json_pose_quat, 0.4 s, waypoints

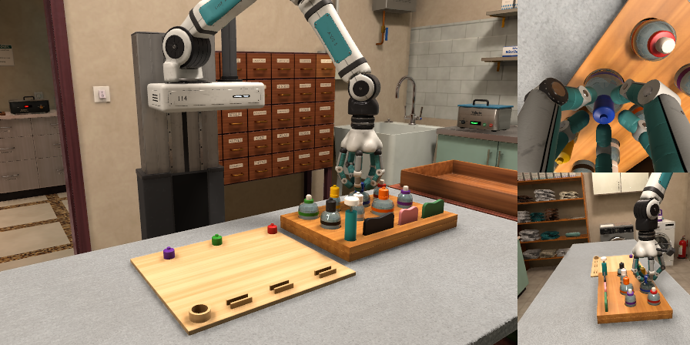R 491 334 94, -1 -1 -100, 99 -16 0, 34, tips 0 -25 146, 24 -8 146, 15 20 146, -15 20 146, -24 -8 146. Base. Camera 1358 -375 382, -88 42 -23, 43 90 -1
{"arm": {"position": [0.491, 0.334, 0.094], "rotation": [0.001, 0.762, 0.647, -0.005], "gripper": 0.034, "thumb": [0.000, -0.025, 0.146], "index": [0.024, -0.008, 0.146], "middle": [0.015, 0.020, 0.146], "ring": [-0.015, 0.020, 0.146], "little": [-0.024, -0.008, 0.146]}, "base": [0.000, 0.000, 0.000]}

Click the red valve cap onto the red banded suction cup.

{"arm": {"position": [0.492, 0.307, 0.130], "rotation": [0.002, 0.762, 0.648, 0.000], "gripper": 0.031, "thumb": [0.000, -0.024, 0.146], "index": [0.023, -0.007, 0.146], "middle": [0.013, 0.019, 0.146], "ring": [-0.014, 0.018, 0.146], "little": [-0.023, -0.007, 0.146]}, "base": [-0.001, 0.000, 0.000]}
